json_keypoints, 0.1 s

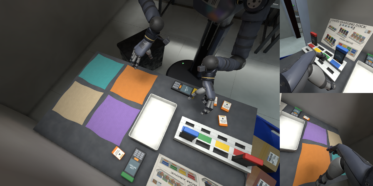R 623 22 200, 0 0 -100, 100 0 0, 96, tips 15 -12 123, 21 106 124, 4 106 125, -13 107 122, -28 104 102. L 557 399 162, 65 -2 -76, -4 -100 -1, 84, tips 15 3 124, 24 -96 125, 7 -96 125, -10 -41 66, -22 -39 60. Base. Camera 942 512 891, -23 -42 -88, -82 58 -6
{"right": {"points": [623.1, 21.7, 319.9, 565.1, 21.7, 199.9, 681.1, 21.7, 199.8], "thumb": [14.9, -12.0, 123.1], "index": [21.1, 105.6, 124.2], "middle": [3.9, 106.3, 125.3], "ring": [-12.6, 106.7, 121.6], "little": [-28.2, 104.3, 102.2]}, "left": {"points": [479.3, 400.8, 253.2, 554.7, 346.5, 161.2, 558.6, 450.6, 161.9], "thumb": [15.2, 2.9, 124.4], "index": [23.6, -96.2, 125.5], "middle": [6.6, -96.3, 125.4], "ring": [-10.3, -40.5, 66.3], "little": [-21.6, -39.0, 59.6]}, "base": [0.0, 0.0, 0.000]}

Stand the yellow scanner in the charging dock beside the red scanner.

{"right": {"points": [623.0, 21.7, 319.6, 565.0, 21.7, 199.7, 681.0, 21.8, 199.6]}, "left": {"points": [477.9, 394.1, 260.2, 537.5, 335.3, 159.7, 552.8, 438.0, 162.3], "index": [23.6, -96.3, 125.5], "middle": [6.6, -96.4, 125.4], "ring": [-10.3, -40.5, 66.5], "little": [-21.4, -39.0, 59.6]}}
